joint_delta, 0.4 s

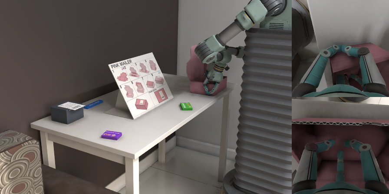R joints 29 11 -43 85 70 -124 17, 457 -90 793, 0 0 -100, 37 93 0, 30, tips 0 -25 146, 17 10 147, -21 12 147. L joints 48 21 -97 103 58 -100 -19, 402 61 783, 30 5 -95, 74 62 27, 4, tips 0 11 144, 3 2 146, -13 -8 142. Torso joints 493. Base. Camera -511 1855 1373, 59 -75 -30, -79 -62 0

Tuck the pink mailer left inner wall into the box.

R520506535609643377575480t500512498i492496497m511494497 L500500500502499500500503t500485492i473512480m512507493 B500500500
